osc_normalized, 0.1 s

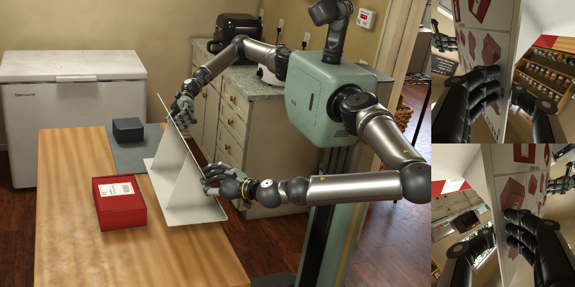R 529 -197 1116, 48 84 -26, -73 54 42, 3, tips 0 -10 144, 23 10 146, 0 10 146, -23 11 146. L 535 197 1115, 47 -84 -27, 74 54 -40, 3, tips 0 8 144, 23 -13 147, 0 -12 145, -23 -12 145. Base. Camera 943 1290 1821, -32 -83 -45, -94 32 9

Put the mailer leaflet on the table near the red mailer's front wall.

[0.002, -0.009, -0.098, 0.000, 0.000, 0.000, 1.00, 0.000, 0.007, 0.000, 0.000, -0.007, 0.000, 0.000, -0.007, 0.000, 0.000, -0.006, 0.000, 0.001, -0.009, -0.098, 0.000, 0.000, 0.000, 1.00, 0.000, -0.007, 0.000, 0.000, 0.000, 0.000, 0.000, 0.007, 0.000, 0.000, 0.000, 0.000, 0.000, 0.000, 0.000]
